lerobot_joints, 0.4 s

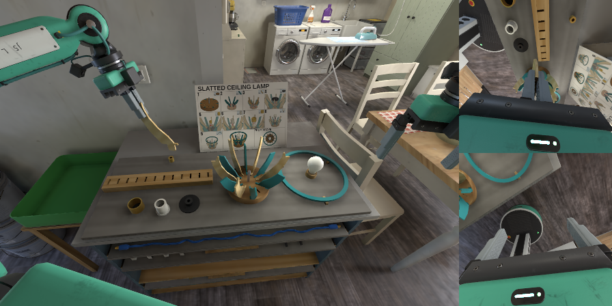R joints 122 56 -101 112 -68 98 -124, 499 -278 338, 0 0 -100, 0 -100 0, 110. L joints 128 68 -113 102 -60 90 -54, 530 375 330, 1 -29 -96, 100 5 -1, 5. Torso joints 667. Base. Head 14 42. Camera 136 22 604, 72 18 -67, 24 -97 0
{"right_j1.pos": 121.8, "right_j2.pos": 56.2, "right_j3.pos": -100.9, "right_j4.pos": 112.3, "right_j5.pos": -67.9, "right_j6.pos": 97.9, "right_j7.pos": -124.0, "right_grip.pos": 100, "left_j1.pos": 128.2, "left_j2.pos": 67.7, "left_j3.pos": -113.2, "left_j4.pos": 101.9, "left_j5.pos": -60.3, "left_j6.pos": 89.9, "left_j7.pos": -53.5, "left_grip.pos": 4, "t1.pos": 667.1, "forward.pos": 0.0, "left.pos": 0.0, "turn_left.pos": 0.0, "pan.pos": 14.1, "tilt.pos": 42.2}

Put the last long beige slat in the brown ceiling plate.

{"right_j1.pos": 121.8, "right_j2.pos": 56.3, "right_j3.pos": -100.9, "right_j4.pos": 112.4, "right_j5.pos": -67.9, "right_j6.pos": 97.8, "right_j7.pos": -124.1, "right_grip.pos": 100, "left_j1.pos": 132.1, "left_j2.pos": 56.7, "left_j3.pos": -115.5, "left_j4.pos": 115.3, "left_j5.pos": -68.3, "left_j6.pos": 74.7, "left_j7.pos": 9.3, "left_grip.pos": 0, "t1.pos": 667.3, "forward.pos": 0.0, "left.pos": 0.0, "turn_left.pos": 0.0, "pan.pos": 14.0, "tilt.pos": 42.2}
